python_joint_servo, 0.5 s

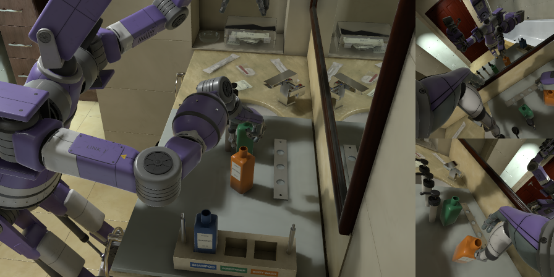R joints 109 13 -80 95 56 -72 47, 530 114 196, 0 0 -100, 81 58 0, 52, tips 15 14 125, 24 80 126, 6 80 126, -10 41 66. L joints 124 56 -38 92 73 -115 24, 493 343 486, 0 0 -100, -100 0 0, 96, tips 15 12 123, 21 -106 124, 4 -106 125, -13 -107 122. Torso joints 412. Base. Camera 570 -843 921, -12 79 -60, 99 15 0
right.servo_j([1.900, 0.229, -1.393, 1.651, 0.975, -1.262, 0.812])
right.gripper.move(0.052)
right.move_thumb(0.015, 0.014, 0.125)
right.move_index(0.024, 0.080, 0.126)
right.move_middle(0.006, 0.080, 0.126)
right.move_ring(-0.010, 0.041, 0.066)
left.servo_j([2.163, 0.979, -0.665, 1.604, 1.269, -2.004, 0.423])
left.gripper.move(0.096)
left.move_thumb(0.015, 0.012, 0.123)
left.move_index(0.021, -0.106, 0.124)
left.move_middle(0.004, -0.106, 0.125)
left.move_ring(-0.013, -0.107, 0.122)
torso.move(0.412)
base.move(0.000, 0.000, 0.000)

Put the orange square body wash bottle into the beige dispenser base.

right.servo_j([1.836, 0.235, -1.425, 1.649, 0.907, -1.217, 0.823])
right.gripper.move(0.033)
right.move_thumb(0.015, 0.022, 0.125)
right.move_index(0.024, 0.068, 0.126)
right.move_middle(0.006, 0.069, 0.126)
